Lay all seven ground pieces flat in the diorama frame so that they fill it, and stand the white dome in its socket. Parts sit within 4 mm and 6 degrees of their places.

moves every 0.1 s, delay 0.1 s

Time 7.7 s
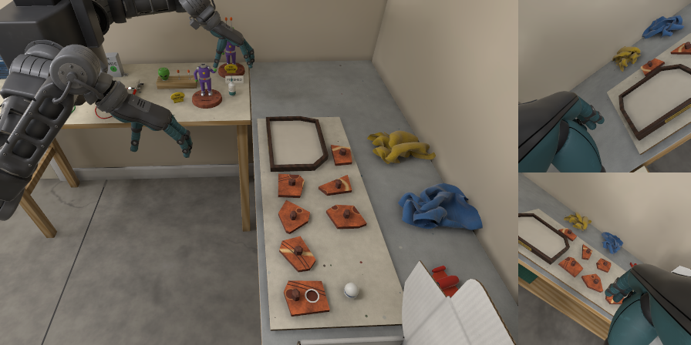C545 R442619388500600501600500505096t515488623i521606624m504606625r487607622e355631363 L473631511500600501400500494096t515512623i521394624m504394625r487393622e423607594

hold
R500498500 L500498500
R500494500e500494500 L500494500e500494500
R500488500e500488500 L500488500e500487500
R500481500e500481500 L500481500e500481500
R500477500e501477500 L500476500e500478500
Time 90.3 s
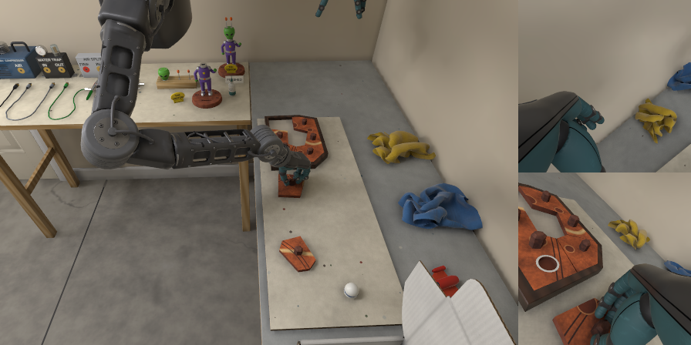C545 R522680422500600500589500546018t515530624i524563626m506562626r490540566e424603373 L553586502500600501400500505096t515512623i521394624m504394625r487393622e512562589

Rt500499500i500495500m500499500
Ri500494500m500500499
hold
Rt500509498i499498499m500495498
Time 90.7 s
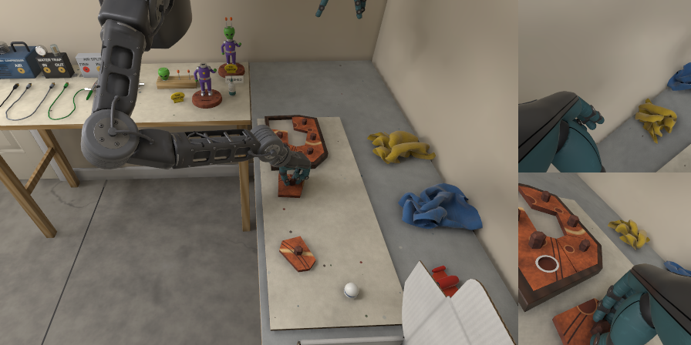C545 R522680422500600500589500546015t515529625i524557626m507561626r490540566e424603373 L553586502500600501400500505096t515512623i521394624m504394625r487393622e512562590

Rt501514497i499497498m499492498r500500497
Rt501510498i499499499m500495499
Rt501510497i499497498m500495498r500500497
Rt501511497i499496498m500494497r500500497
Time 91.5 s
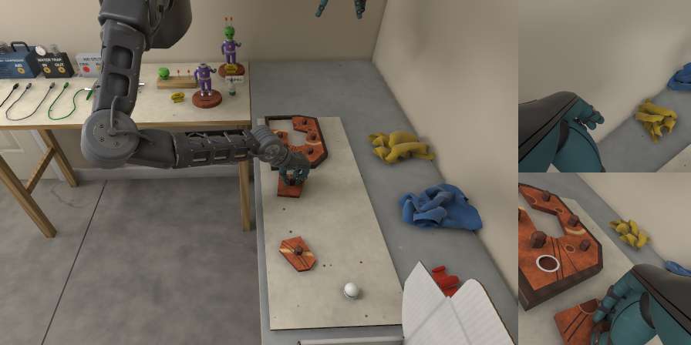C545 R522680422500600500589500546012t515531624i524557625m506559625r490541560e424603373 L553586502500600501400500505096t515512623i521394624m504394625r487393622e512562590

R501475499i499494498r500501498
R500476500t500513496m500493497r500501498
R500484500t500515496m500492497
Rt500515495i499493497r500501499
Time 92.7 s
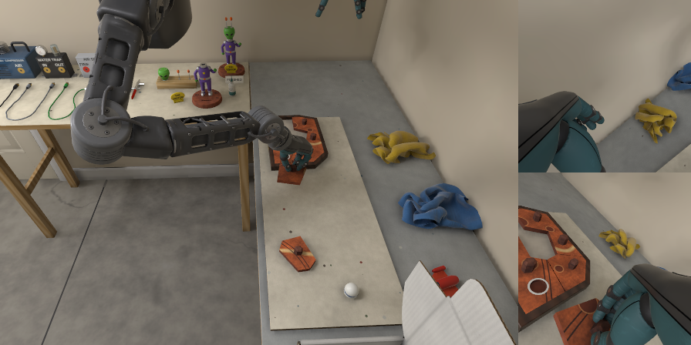C545 R522666424500600500591500541011t516532624i524556625m507559626r490543556e424596370 L553586501500600500400500505096t515512623i521394624m504394625r487393622e512562590

R496495566500535499500
R497497569500538499500
R497498571499539500500
R497499572499538500500
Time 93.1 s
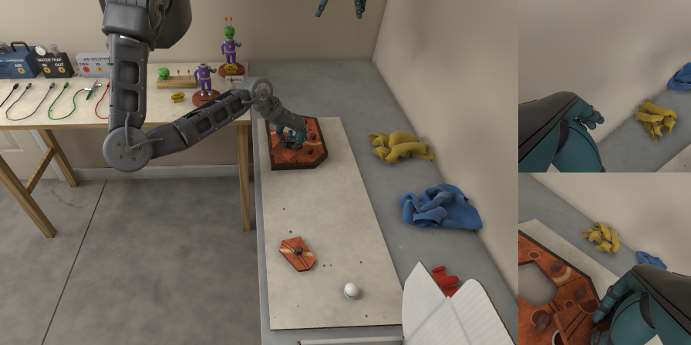C545 R520663448500600500600500497011t516532624i524556625m507559626r490543556e424625392 L553586502500600501400500505096t515512623i521394624m504394625r487393622e512562589

R497499572499538500500
R496500571499537500500e528525594
R496501570499537500500e527512591
R497507560499532500500e520502577
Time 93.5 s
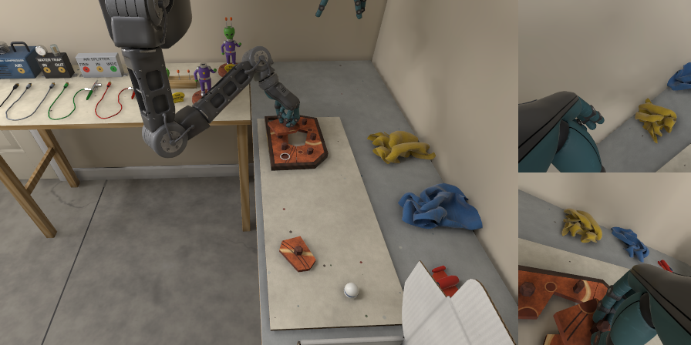C545 R518663477500600499585500447011t516532624i524556625m507559626r490543556e433643430 L553586502500600501400500505096t515512623i521394624m504394625r487393622e512562589

R497519542499522501500e512498548
R498527521499511501500e505498520
R499524506500504500500e500500504
R500514502
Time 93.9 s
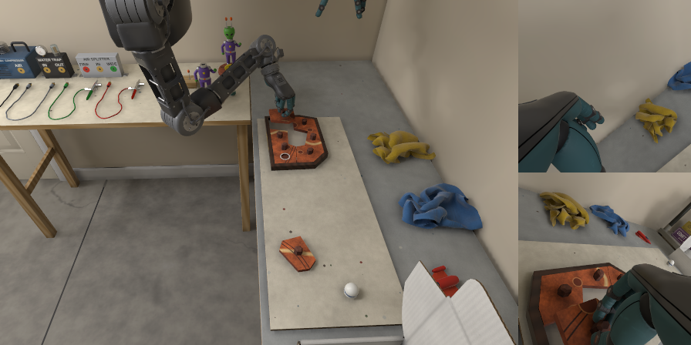C545 R517669495499600497563499422011t516532624i524556625m507559626r490543556e439643452 L553586502500600501400500505096t515512623i521394624m504394625r487393622e512562589

R500506500
R500502499
hold
hold
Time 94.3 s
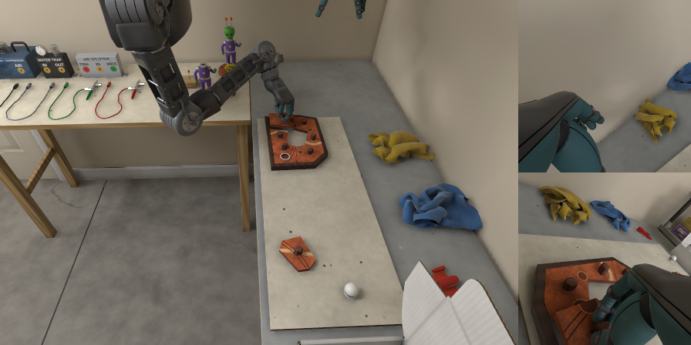C545 R517673495499600498562499422011t516532624i524556625m507559626r490543556e438643452 L553586502500600501400500505096t515512623i521394624m504394625r487393622e512562589

R500501500503501503500e505500497
R501502499506501506500
R502501497507501507500i498495498m499490495
R502501497508500505500
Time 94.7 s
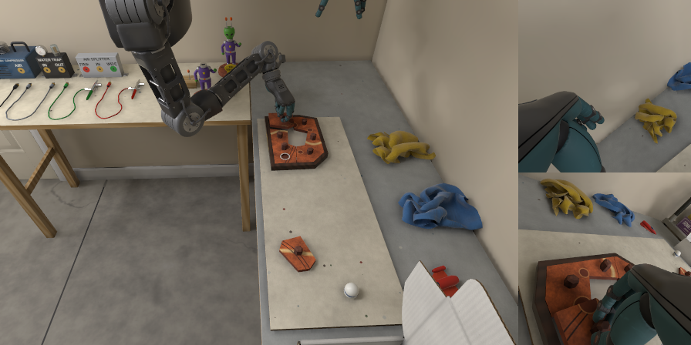C545 R517674495494600503561506421011t516532624i524556625m507559626r490543556e440644451 L553586502500600501400500505096t515512623i521394624m504394625r487393622e512562590

R501502498505500503500
R501503499
R501502498
R502501497
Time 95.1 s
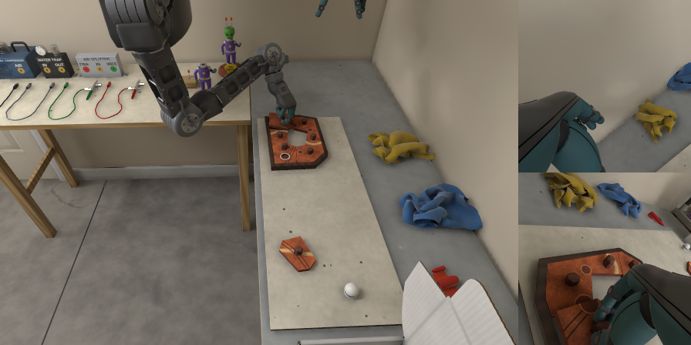C545 R517675495490599509561513422011t516532624i523557625m506559625r490543556e439644451 L553586502500600501400500505096t515512623i521394624m504394625r487393622e512562589

R502502497
R501503499499500499500
R499504500496500498500
R499505501494500496500
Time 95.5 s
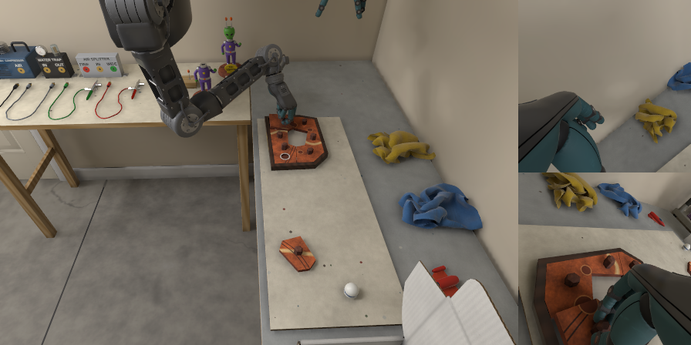C545 R518676494491599508561512422012t515531624i523556625m506558625r490543556e439644451 L553586502500600501400500505096t515512623i521394624m504394625r487393622e512562589

R498505503493500496500
R498505503494500496500
R498504504495500497500
R498503503497500498500
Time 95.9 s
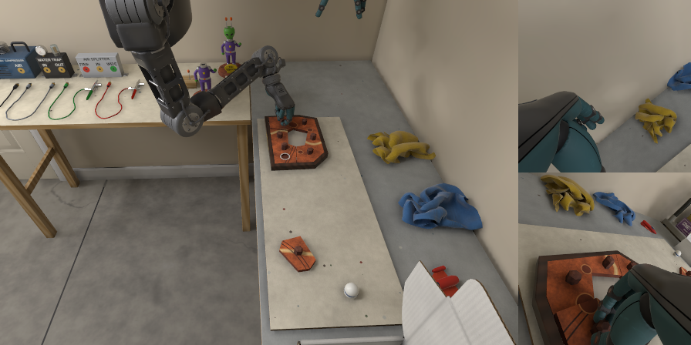C545 R517678495496600499561502421012t515531624i523556625m506558625r490543556e439644451 L553586502500600501400500505096t515512623i521394624m504394625r487393622e512562589

R498501502
R499501501
hold
hold
